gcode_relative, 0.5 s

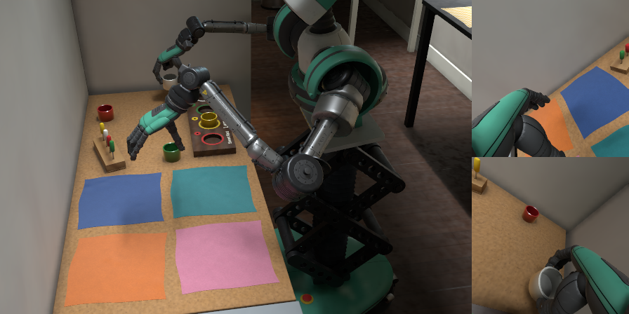R 490 -421 891, 0 0 -100, 98 -18 0, 49, tips 15 13 124, 24 77 125, 6 78 125, -10 43 56, -22 42 51. L 540 254 1027, 0 0 -100, -100 0 0, 96, tips 15 12 123, 21 -106 124, 4 -106 125, -12 -107 122, -28 -104 102. Base. Camera 500 1403 1763, -11 -82 -56, -99 15 -1

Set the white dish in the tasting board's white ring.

T1 G91 G1 X-82.2 Y20.5 Z0.6 A-0.2 B-0.2 C11.6 S34.5
